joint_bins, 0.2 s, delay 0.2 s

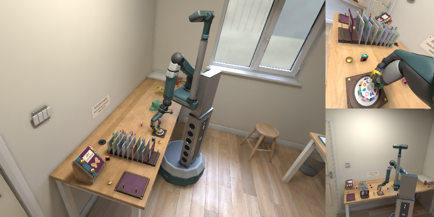R joints -86 44 132 -37 23, 62 459 58, -23 12 -97, 37 93 3, 9, tips 16 33 124, 21 57 126, 5 58 126. Torso joints 701. Base. Camera -641 1326 967, 51 -67 -53, -76 -65 9

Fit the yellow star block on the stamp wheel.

128 130 128 127 128 0 128 128 128 128 128 128 128 128 128 128 128 128 128
